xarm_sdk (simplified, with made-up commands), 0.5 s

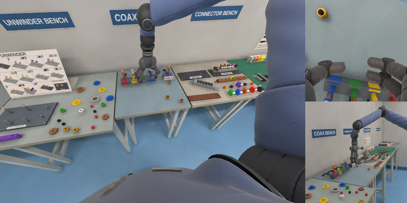R 704 -90 110, 0 3 -100, -18 98 3, 41, tips 0 -32 159, 15 31 160, -15 31 160. Base. Camera 132 -18 563, 63 -12 -77, -18 -98 0
arm.set_servo_cartesian([704.1, -89.9, 110.3, 178.5, 0.0, -169.4])
arm.set_gripper_position(227)
arm.move_thumb(0.0, -32.5, 158.8)
arm.move_index(15.2, 30.7, 159.9)
arm.move_middle(-15.2, 30.5, 160.5)
base.move(0.0, 0.0, 0.0)

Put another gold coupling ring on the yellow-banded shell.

arm.set_servo_cartesian([639.5, -174.8, 75.7, 177.7, -0.6, -147.7])
arm.set_gripper_position(229)
arm.move_thumb(0.0, -33.3, 158.4)
arm.move_index(15.2, 31.0, 159.8)
arm.move_middle(-15.2, 30.6, 160.4)
